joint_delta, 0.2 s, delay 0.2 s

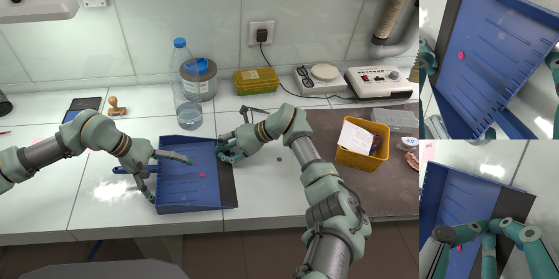R joints 48 34 -37 62 -113 88 -97, 613 -211 20, 18 72 -67, -16 -65 -74, 2, tips 0 -10 146, 8 4 146, -7 4 145. L joints 66 20 -75 89 -123 75 -170, 529 -50 51, 6 -54 -84, -84 42 -34, 142, tips 0 82 146, 71 -41 147, -73 -40 146. Torso joints 312. Camera 60 -182 701, 66 1 -75, -5 -100 -5

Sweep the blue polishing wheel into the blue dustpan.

R495472490556474471584502t500500500i499502501m498502502 L500499501500501499498500t500499501m505497501
